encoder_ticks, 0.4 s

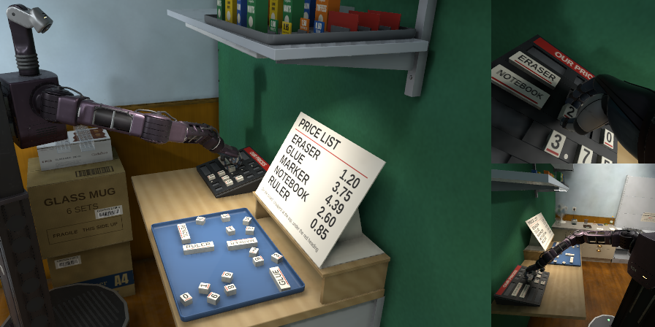R joints 75 51 -97 74 43 -40 76, 635 -320 67, 17 9 -98, 91 -39 12, 21, tips 13 22 104, 21 55 106, 5 56 105, -9 35 47, -18 35 43. Torso joints 692. Base. Camera -353 -1512 758, 61 68 -40, 75 -66 1
2896,2625,950,2890,2536,1592,2917,21,13,22,104,21,55,106,5,56,105,-9,35,47,-18,35,43,692,0,0,2048

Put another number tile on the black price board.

2885,2604,926,2932,2351,1501,3049,7,14,35,101,19,47,103,5,51,103,-9,35,47,-18,36,43,693,0,0,2048
